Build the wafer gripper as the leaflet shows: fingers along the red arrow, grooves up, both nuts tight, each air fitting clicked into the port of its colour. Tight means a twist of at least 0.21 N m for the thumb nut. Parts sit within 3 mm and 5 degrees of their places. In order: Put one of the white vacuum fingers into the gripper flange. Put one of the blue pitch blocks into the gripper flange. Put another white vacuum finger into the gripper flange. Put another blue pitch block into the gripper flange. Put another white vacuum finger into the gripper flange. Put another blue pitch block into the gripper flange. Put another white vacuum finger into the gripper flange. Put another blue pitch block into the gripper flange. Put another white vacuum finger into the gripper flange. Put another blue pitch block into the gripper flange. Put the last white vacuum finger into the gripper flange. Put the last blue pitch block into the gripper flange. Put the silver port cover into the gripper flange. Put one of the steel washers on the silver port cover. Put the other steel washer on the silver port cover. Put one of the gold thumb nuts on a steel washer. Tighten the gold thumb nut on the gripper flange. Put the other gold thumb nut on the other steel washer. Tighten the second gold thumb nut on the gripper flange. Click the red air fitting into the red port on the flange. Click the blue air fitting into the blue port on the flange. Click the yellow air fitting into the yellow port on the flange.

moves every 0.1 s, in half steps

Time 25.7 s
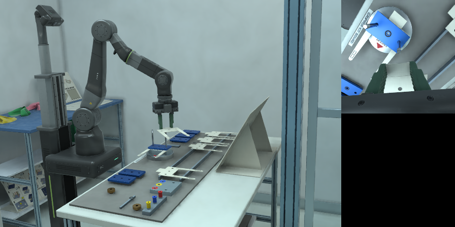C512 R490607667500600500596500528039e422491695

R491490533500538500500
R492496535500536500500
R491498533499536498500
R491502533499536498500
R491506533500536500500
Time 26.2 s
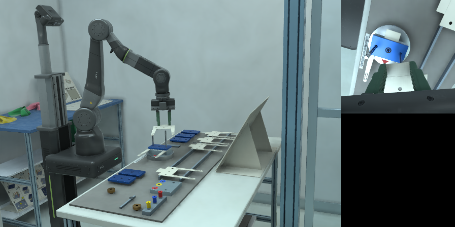C512 R488606676500600500600500494039e418490698

R492510532500536500500
R492510532500536500500
R491512533500538500500
R491514530500534500500
R494510518500522500500
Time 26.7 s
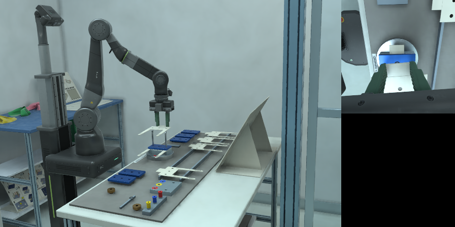C512 R486609685500600500592500461039e417490700

R498502507
hold
hold
R499502498
R499506498
R499510498
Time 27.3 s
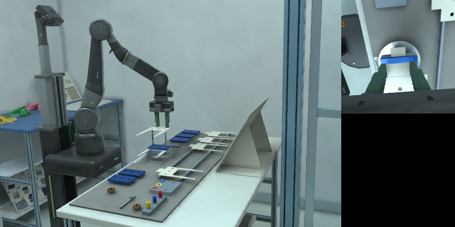C512 R486611686500600500591500458039e418490700

R497512500
R497508500
hold
hold
R500544500
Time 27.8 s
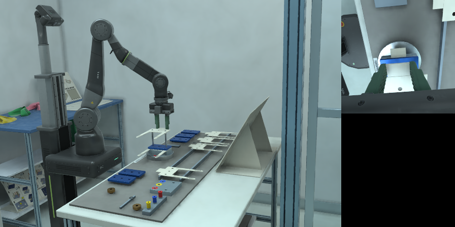C512 R485612686500600500591500458039e419491700

R500586500
R500592500
R498570501502500499517
R497538500
R497516500
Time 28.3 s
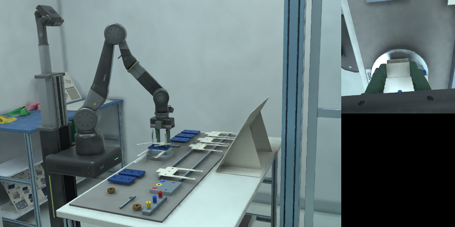C512 R485631686500600500591500458049e435496700

hold
hold
hold
hold
hold
R502476506500494500508
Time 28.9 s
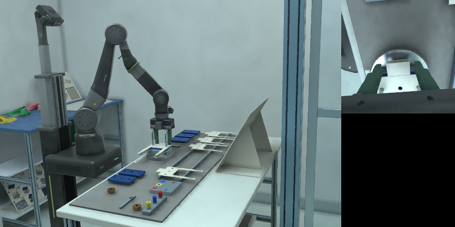C512 R485631686500600500591500459056e435496700

R506456513500486500500
R508458527500476500500
R513476536500468500500
R518490539500464500500
R518496539500464500500
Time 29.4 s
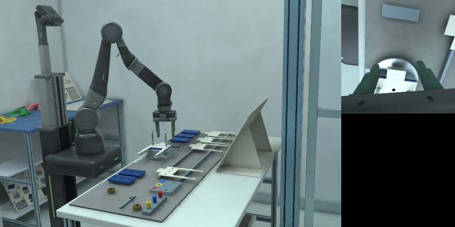C512 R489624694500600500599500483064e430494703

R517502540500464500500
R517504540500462500500
R516504539500462500500
R516504539501464502500
R518506539500464500500
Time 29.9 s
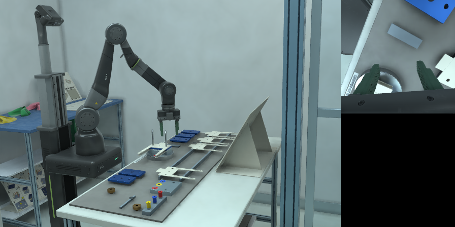C512 R494625705500600500598500518064e434496708

R518506539500464500500
R516506539502462499500
R516504539502462499500
R516506539500464500500
R517506537500464500500
